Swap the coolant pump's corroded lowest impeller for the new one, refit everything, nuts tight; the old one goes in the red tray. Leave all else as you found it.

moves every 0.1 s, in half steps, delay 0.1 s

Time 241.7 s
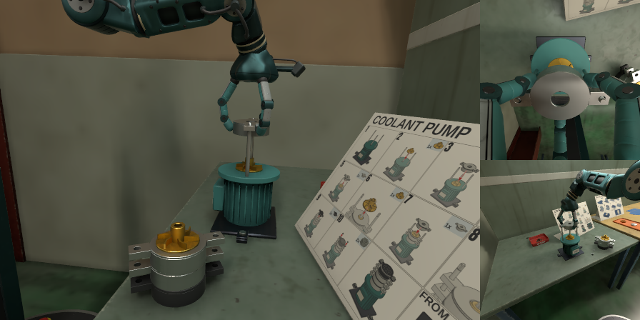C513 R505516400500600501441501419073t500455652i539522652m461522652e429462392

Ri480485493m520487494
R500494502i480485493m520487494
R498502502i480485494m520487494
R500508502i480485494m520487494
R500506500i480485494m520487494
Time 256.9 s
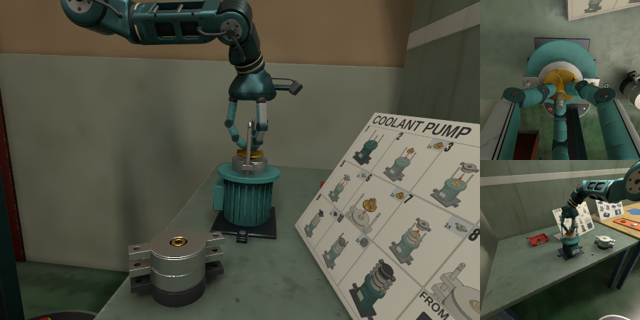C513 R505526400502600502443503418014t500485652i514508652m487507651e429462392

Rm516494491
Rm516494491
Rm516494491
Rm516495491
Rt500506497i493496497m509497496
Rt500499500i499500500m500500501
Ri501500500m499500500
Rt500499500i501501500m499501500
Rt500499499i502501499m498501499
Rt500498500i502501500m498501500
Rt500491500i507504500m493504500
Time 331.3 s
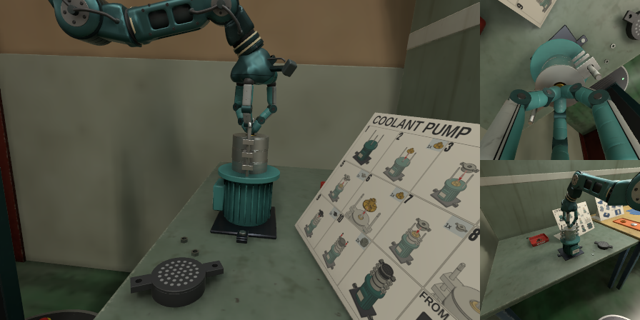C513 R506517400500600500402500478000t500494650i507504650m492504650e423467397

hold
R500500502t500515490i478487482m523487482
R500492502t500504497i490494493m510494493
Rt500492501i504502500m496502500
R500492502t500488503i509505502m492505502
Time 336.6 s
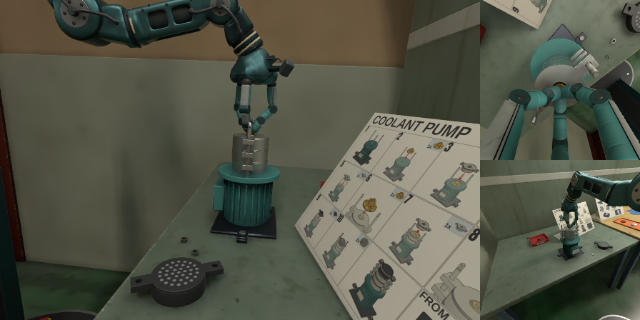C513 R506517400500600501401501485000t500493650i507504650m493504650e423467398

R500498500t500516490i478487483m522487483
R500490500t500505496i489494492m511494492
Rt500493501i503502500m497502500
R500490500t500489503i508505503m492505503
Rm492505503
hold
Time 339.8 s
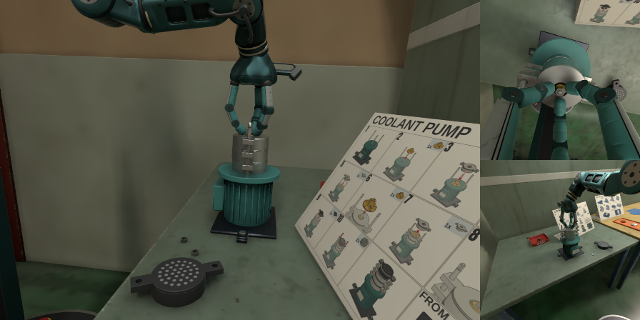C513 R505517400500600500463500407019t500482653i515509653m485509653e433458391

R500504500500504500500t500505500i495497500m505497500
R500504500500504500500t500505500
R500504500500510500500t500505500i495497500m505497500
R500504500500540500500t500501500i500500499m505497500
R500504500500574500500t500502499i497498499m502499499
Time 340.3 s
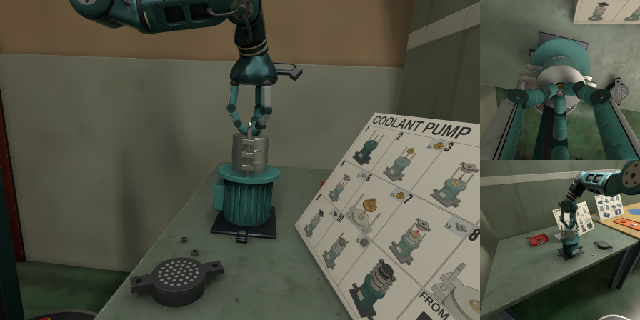C513 R506517400500600500451500413009t500487653i512507653m489506653e431460392

R500504500500590500500t500511494i486492491m513493492
R500506500500592500500t500521488i475485482m523487482
R500506500500594500500t500524485i472483478m526485479
R500508502500588500500t500515491i478487484m521488484
R502508502500558500500t500516490i477487483m522487483
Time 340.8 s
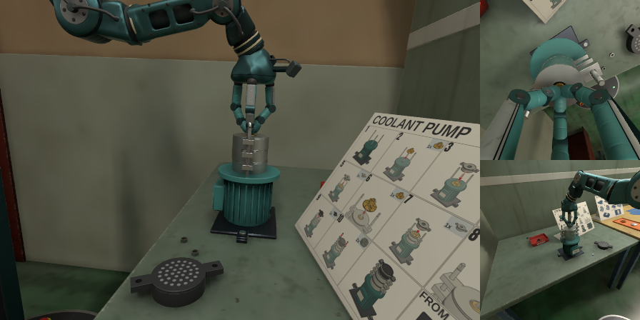C513 R505517400500600501403500475000t500492650i508504651m492504651e423467397

Rt500517490i476486482m523487482
Rt500517489i476486481m524486481
Rt500518488i475485480m525486480
R502506500
R502500500t500512492i482489486m518490486
R500492500t500500498i496498496m504498496
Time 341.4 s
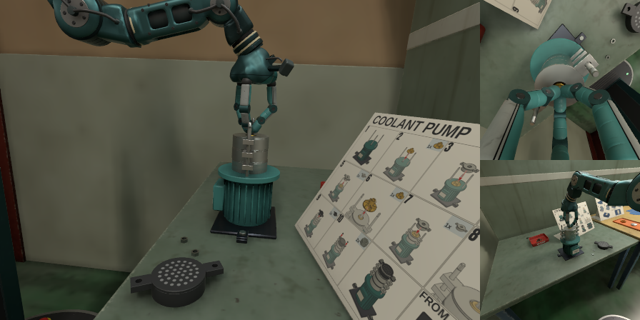C513 R505517400500600500401500485000t500492650i508504651m492504651e423467398

Rt500491502i507504501m493504501
Rt500489503i509505502m491505502
R500494500i510506503m490506503
Rt500496501i505503502m495503502
Ri501501501
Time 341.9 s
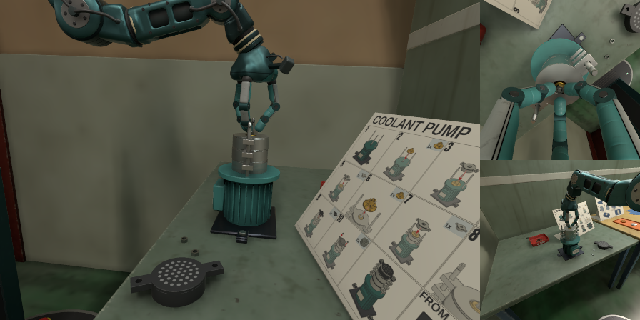C513 R505515400500600500401500485020t500482653i516509652m484509652e423467398

Rm501500500
hold
hold
hold
hold
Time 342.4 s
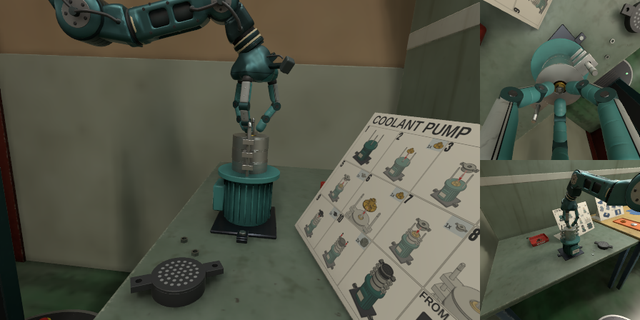C513 R506515400500600500401500485020t500482652i516509653m484509653e423467398

hold
R500508500
R500512500
R500510500
hold
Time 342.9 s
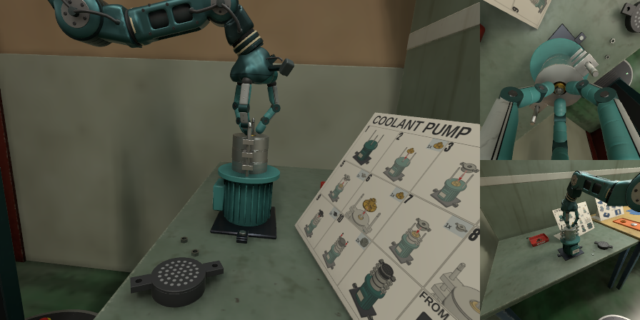C513 R505517400500600500401500485020t500482652i516509653m484509653e423467398

hold
R500500500498462500500
R500500500498424500500
R502500500500408500500
R502500498502406500500
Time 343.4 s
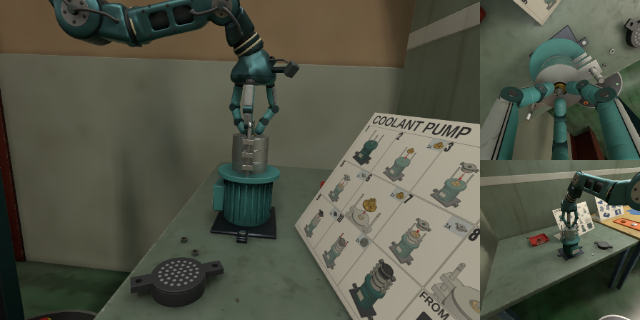C513 R505517400500600499412499452020t500482652i516509653m484509653e425465395

R502500498502406500500
R502500500500406500500
R500500500500406500500
R500500500500406500500
R502500500500408500500
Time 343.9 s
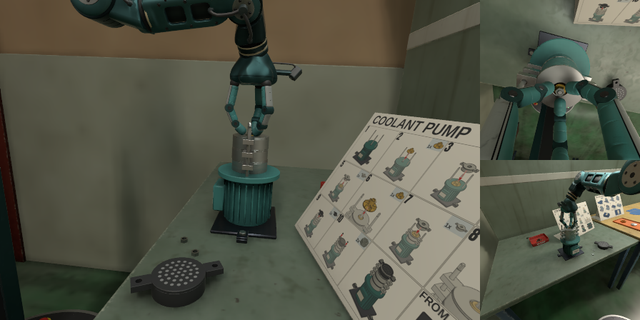C513 R505517400500600499478499402020t500482652i515509653m484509653e438454391

R502500500500414500500
R500500500502442500500
hold
R500500500500496502500
hold
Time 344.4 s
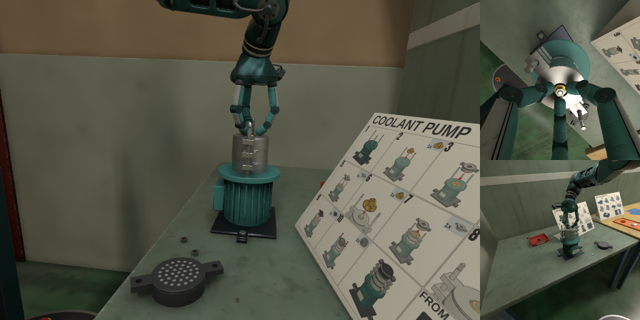C513 R506517400501600500529500404020t500482652i516509653m484509652e447443390

hold
R500502500500502500500t500502500i497498500m502499500
R500504500500504500500t500505500i495497500m504497500
R498504500500506500500
R496504500500510500500t500505500i495497500m505497500
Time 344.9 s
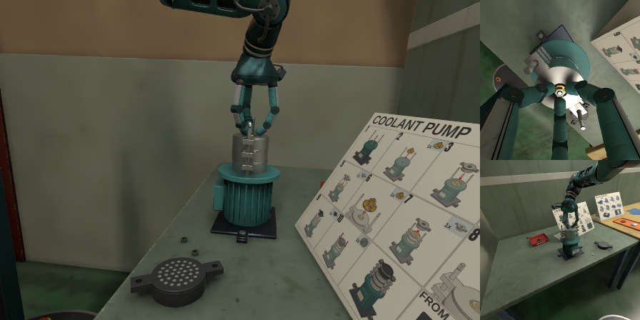C513 R506517400500600500527500404014t500485652i513507653m487508653e447443390

R498504500500538500500t500505500i495497500m505497500
R498504500500570500500t500502499i497498498m503498498
R498504500500590500500t500511494i485492490m515491490
R498506500500594500500t500520487i475485480m526485480
R498504500502568500500t500523486i472484478m527484479
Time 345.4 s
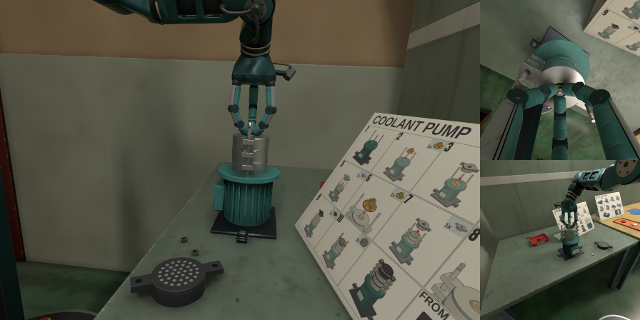C513 R506517400500600500477500403005t500489652i508505651m491505651e435457391

Rt500515491i478487483m522487483
R500508504t500516490i477487482m523487482
Rt500517489i476486481m524486481
hold
R500500504t500513492i481489486m519489486
R500492504t500502498i494496495m507496495
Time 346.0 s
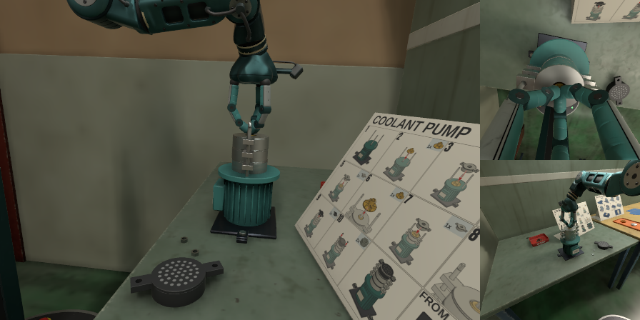C513 R506517400501600500457500410000t500492650i507504651m492504650e432459392

R500490504500502502500t500492502i506503501m495503501
Rt500490503i509505502m492505502
Ri510506503m490506503
R498498500i506503502m494503502
Rt500499500
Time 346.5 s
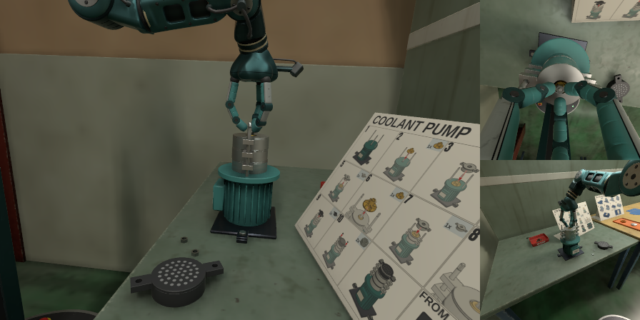C513 R505515400500600500456500410020t500482653i516509653m484509653e432459392

hold
hold
hold
hold
hold
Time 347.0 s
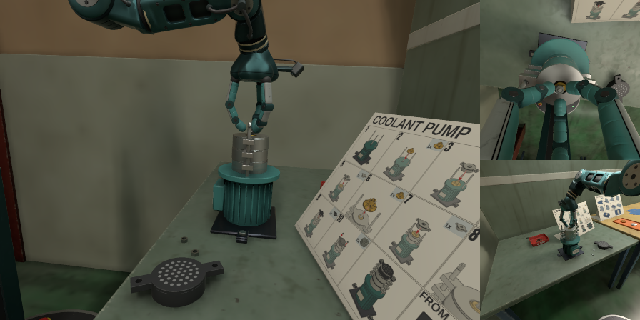C513 R505515400500600500456500410020t500482653i516509653m484509653e432459392

hold
hold
R500508500
R500512500
R500510500
hold
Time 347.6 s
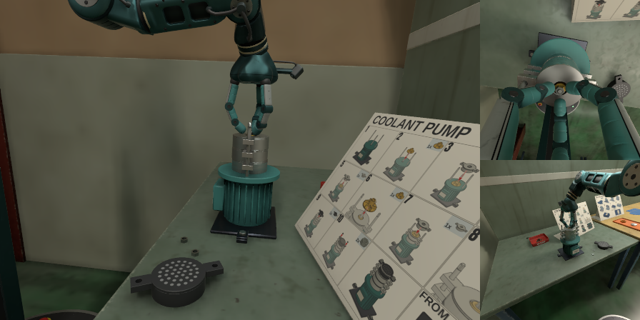C513 R505517400500600500456500410020t500482653i516509653m484509653e432459392

hold
R500484500m501500500
R500468500
R500450498
R500444498
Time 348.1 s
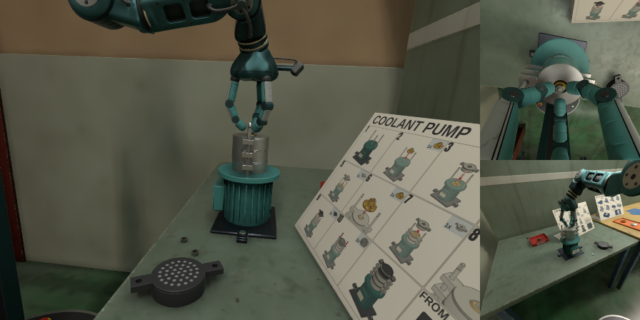C513 R506513400500600500456500410020t500482653i516509653m484509653e432459392

R502450498
R500466500
R500482500
hold
hold
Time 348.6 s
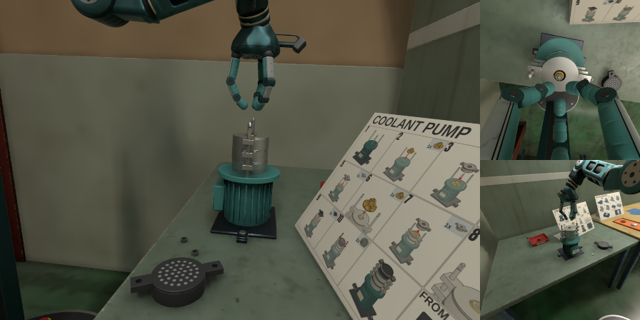C513 R506503400500600500456500410020t500482653i516509653m484509653e434458391

hold
Rt500496501i502501501m497502501
Rt500481505i516509505m483510505
Rt500461505i537521505m463521505
Rt500445501i549528500m451528500
Rt500452496i543525495m457525495
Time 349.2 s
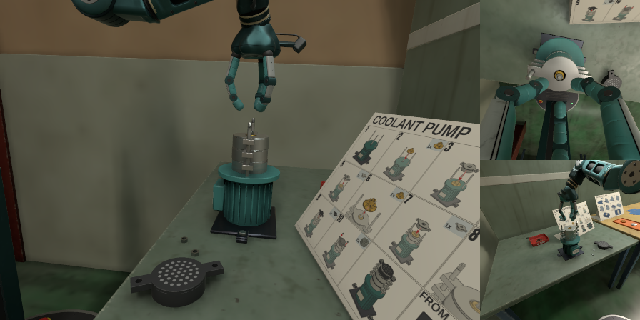C513 R506503400500600500456500410071t500456658i538522659m462522658e434458391

hold
Rt500487496
hold
hold
hold
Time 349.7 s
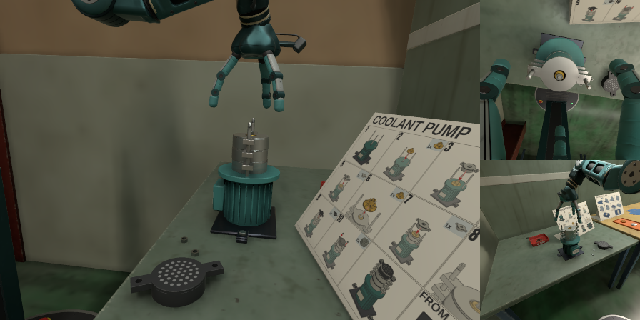C513 R506503400500600500456500410148t500416653i572542653m427542653e434458391

hold
R500498500
Re502508500
Re504518500
Re506524500
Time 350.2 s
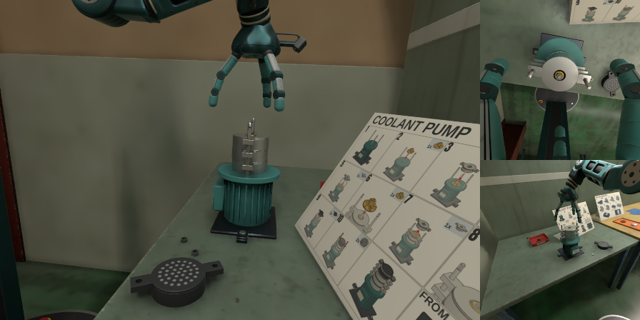C513 R506503400500600500456500410148t500415653i572542653m427542652e434460391

Re506524500
R500500500e506520500
R500502500e504512500
hold
R500500500
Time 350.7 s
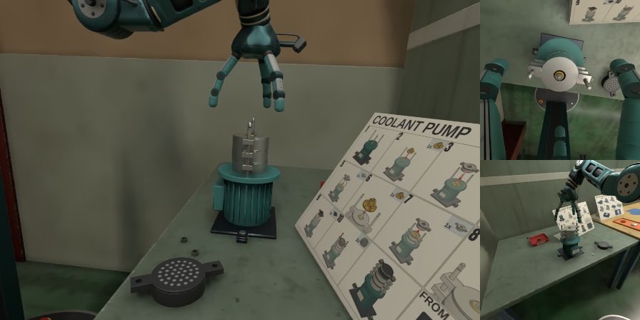C513 R506503400500600500456500410148t500415653i572542653m427542652e435464391

hold
hold
R494498484500508500500t500506500i496498500m504498500
R489494464500518500500t500511500i491495500m509495500
R481492440500532500500t500512500i490494500m510494500
R475490420500544500500t500510500i490495500m510494500
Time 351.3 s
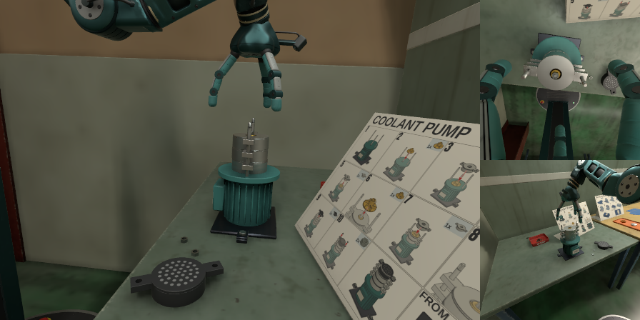C513 R504503395500600500448500414137t500423653i566538653m433538653e432466389

R468496397500556500500t500507500i491495500m510494500
R464506387500564500500t500505500i490494500m510494500
R462532389500564500500t500505500i490494500m510494500
R462558399500560500500t500506500i490494500m510494500
R461582417498550500500t500507500i496498500m504498500
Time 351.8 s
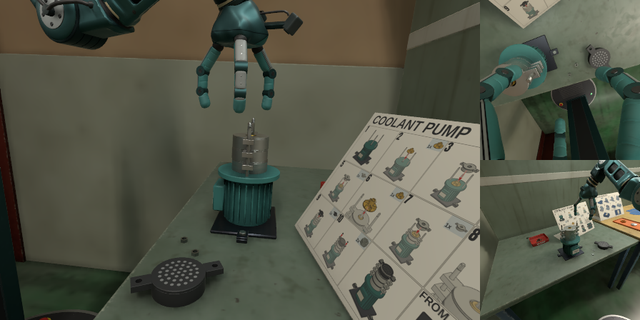C513 R495506368500600501412501453107t500434653i552530653m448530653e421473381

R463598431498544500500t500508500i496498500m504498500
R465608441498538500500t500509500
R467610445498536500500t500499500i495497500m505497500
R467612447498534500500t500508500i483490498m517490498
R467610447498534500500t500501500i499500500m501500500
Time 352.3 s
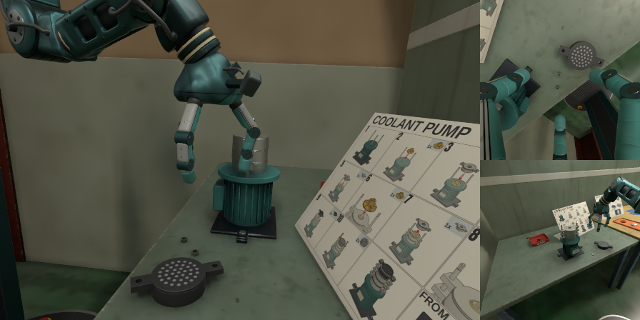C513 R486532351500600501401500489092t500442653i546526653m455526653e410478380

R471598453498530500500t500504500
R475584462498526500500t500502499i507504500m493504500
R482560472498518498500t500501500i504502500m496503500
R488538482498512498500i502501500
R496518492t500499500
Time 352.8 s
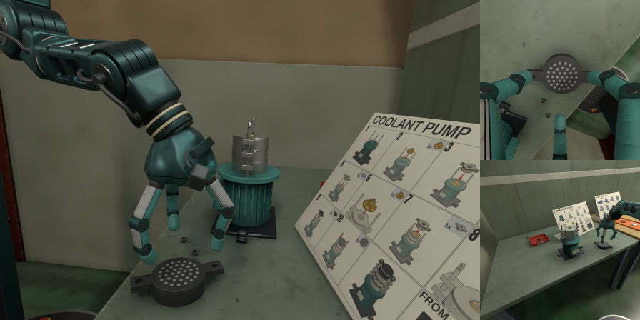C513 R479554340500600500401500512088t500448653i545526652m455526652e408478377

hold
R500500500500500500500
hold
R500502500
R502516502
R502530504
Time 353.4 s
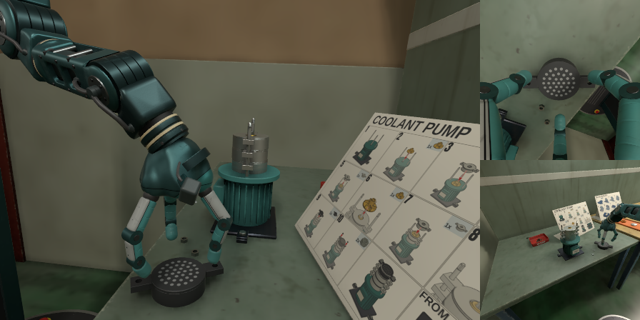C513 R479556340500600500401500514089t500447653i546526653m454526653e409478377

R500540504
R500544502
R502540500500498500500
R500530500
R500516500500500500500
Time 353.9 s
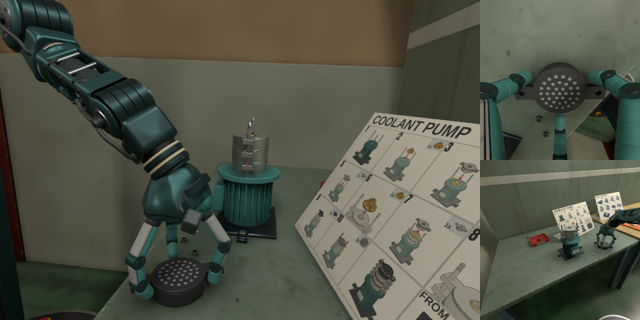C513 R479566340500600500401500513089t500447653i546526653m454526653e414475373

R498506500
hold
hold
R500500500
Rt500503500i498499500m502499500
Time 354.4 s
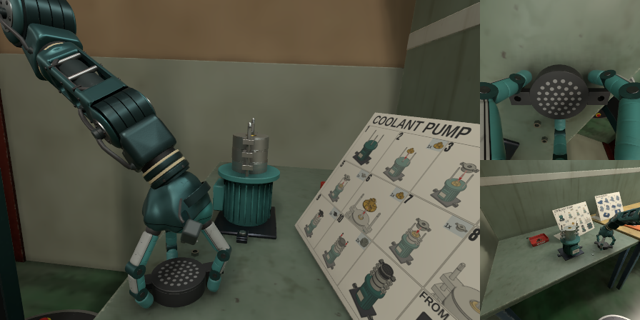C513 R479567340500600500401500513089t500447653i546526653m454526653e415474373

Rt500505500i496498500m504498500
Rt500505500
Rt500505500i496498500m504498500
Rt500505500i496497500m504497500
Rt500505498i496497499m504497499
Ri496497498m504497498
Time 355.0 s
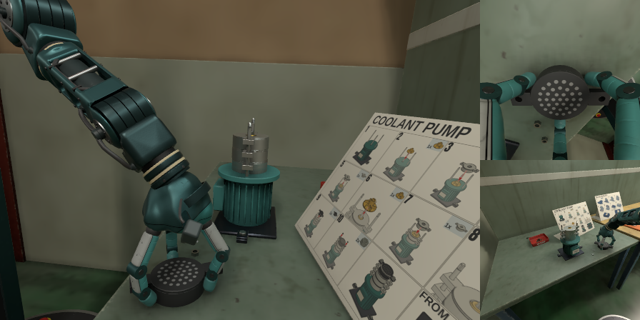C513 R479567340500600500401500513077t500454652i541523653m459524653e415474373

Rt500503499i496498499m504497499
Rt500510499i488493498m513493498
Rt500516498i480488496m520488496
R500496500t500518497i478487495m522487495
R502480502
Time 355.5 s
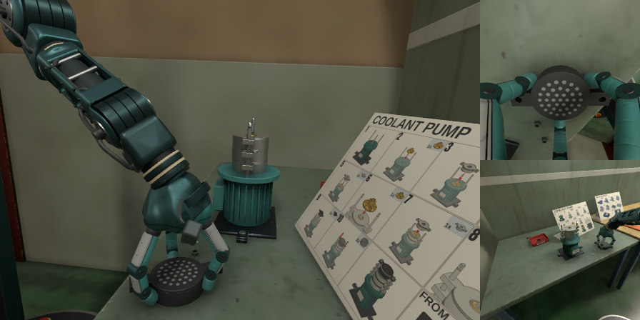C513 R479567340500600500401500513073t500456652i539523652m461523652e415474373

R504462504500498500500
R510436514500492500500
R516416524500486500500
R519398532500482500500
R523390534500480500500
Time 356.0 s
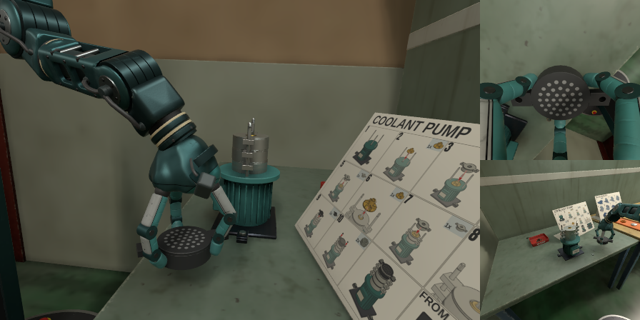C513 R482549345500600500400500505073t500456652i539523652m461523652e409479379

R527384536500478500500
R525384536502478502500
R527384540502476502500
R529388547502474502500
R535398563500466500500
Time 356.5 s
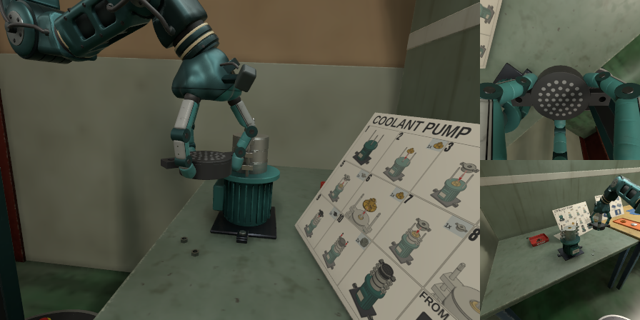C513 R489520355500600500401500484073t500456652i539523652m461523652e413477380

R539412579500460500500
R540438597502452502500
R542460609502446502500
R542480615502444500500
R538492611502446500500
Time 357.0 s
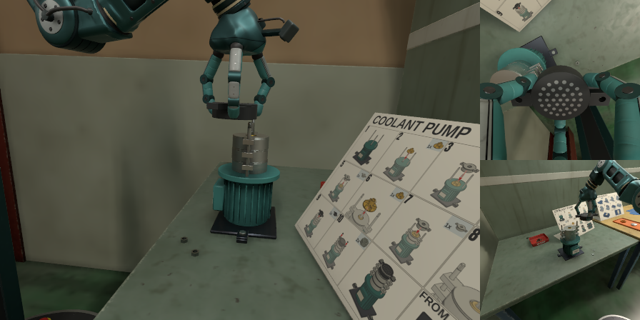C513 R499505380500600500417500443073t500456652i539523652m461523652e425471386

R532498599500452500500
R527500580500462500500
R519500556502472500500
R511498536502482498500
R506498516502492498500
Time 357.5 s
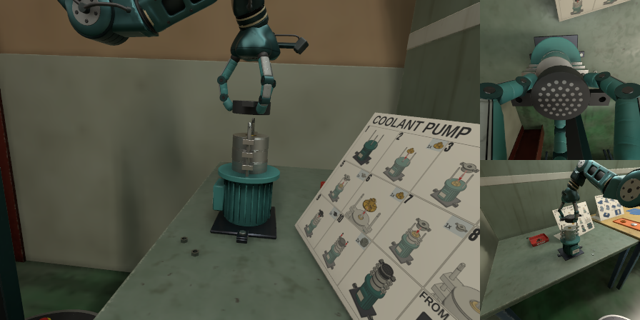C513 R506505399500600500439499420073t500456652i539523652m461523652e432467392

hold
R500500500
hold
hold
R500498500
R500506500
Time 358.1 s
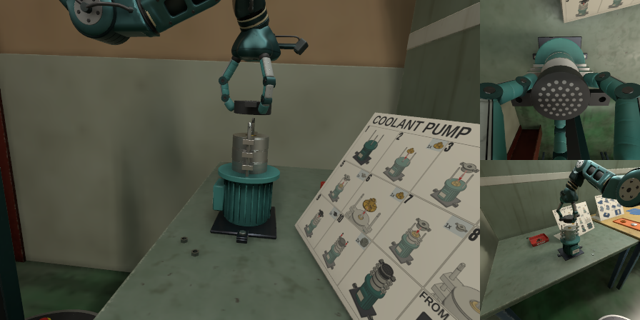C513 R506505400500600500440500420073t500456652i539523652m461523652e432466392

R500520500
R500532500
R502536500
R502530500
R500524500
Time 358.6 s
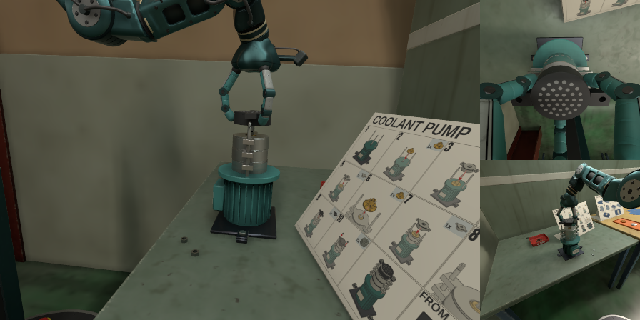C513 R506512400500600500440500420073t500456652i539523652m461523652e431467392

R498514500
R498512500
hold
hold
R498504500
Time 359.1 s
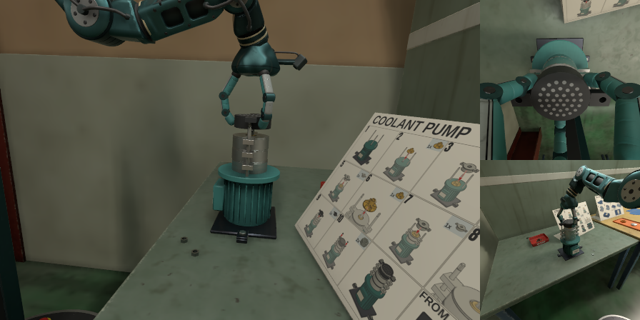C513 R506513400501600500440501420073t500456652i539523652m461523652e431467392

R498496500
R498492500
R500486500
R500488500
hold
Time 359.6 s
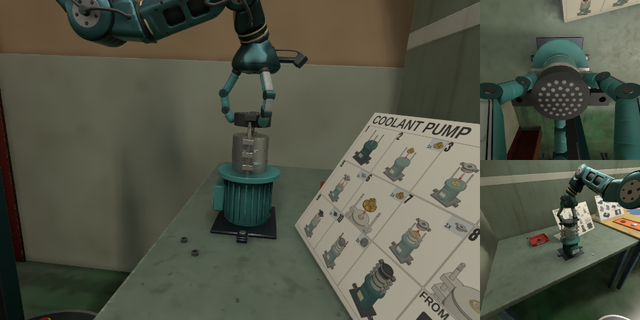C513 R506511400500600500440500420073t500456652i539523652m461523652e431467392

hold
hold
R500508500
R498514502500502500500
R496516502
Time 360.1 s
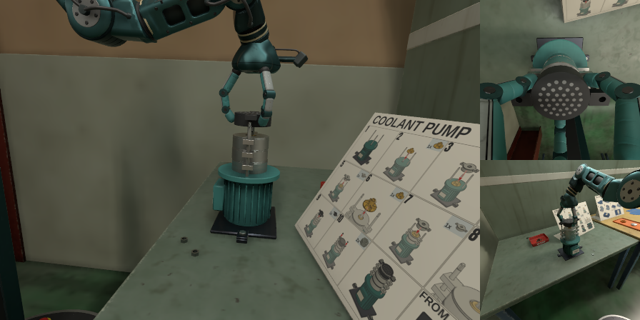C513 R506512400500600500440500420073t500456652i539523652m461523652e431468392

R498514500
hold
hold
R500500500
R500500500
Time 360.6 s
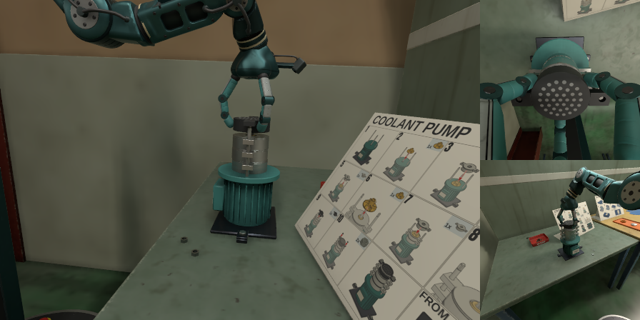C513 R506514400500600500439500421073t500456652i539523652m461523652e430468393

R500500500
R500504500
R500508500
R500510500
R500510500
hold
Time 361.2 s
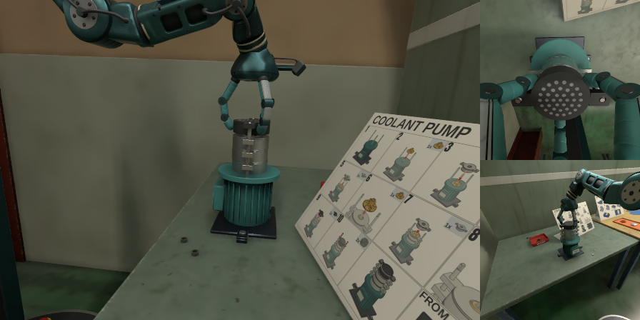C513 R506515400500600500439501421073t500456652i539523652m461523652e430468393

hold
R502502500
R500494500
R500496500500498500500i478489494m522488494
R500500502
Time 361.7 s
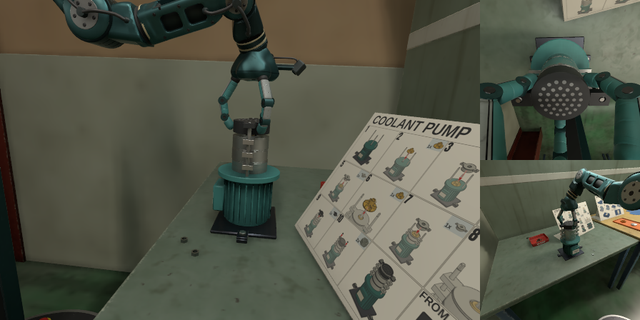C513 R506515400500600500440500420073t500456652i539523652m461523652e430468393

R500506502500498500500
R500510500
hold
Ri478489494m522488494
Ri478489494m522488494
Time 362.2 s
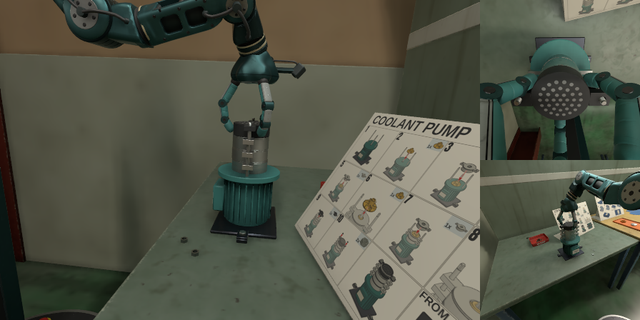C513 R506517400500600500440500420073t500456652i539523652m461523652e430468393

Ri478489494m522488494
Rt500512497i483491496m517491496
Rt500504499i494497499m506497499
Rt500500501i500500501m499500500
Rt500499500i501501500m499501500
Rt500498500i501501500m499501500
Rt500498500i502501500m498501500
Rt500494500i505503500m495503500
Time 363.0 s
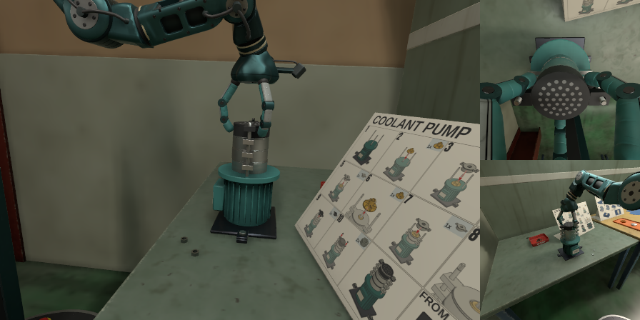C513 R506516400500600500440500420079t500453652i541524653m458524652e430468393

Rt500494500i505503500m494503500
Rt500495500m496502500
Rm499501500
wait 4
R500498500
R500486500
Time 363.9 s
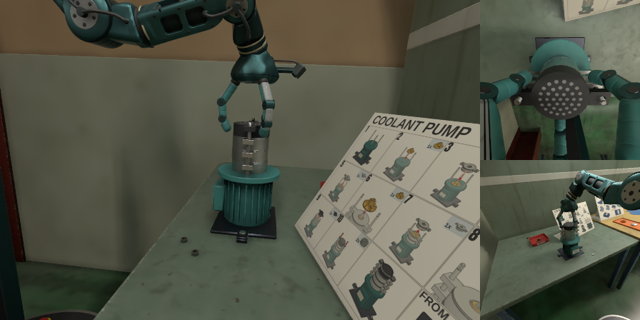C513 R506516400500600500440500420090t500447652i546527653m454527652e430468393

R500472500
R500460500
R500454500
R500460500
R500472500
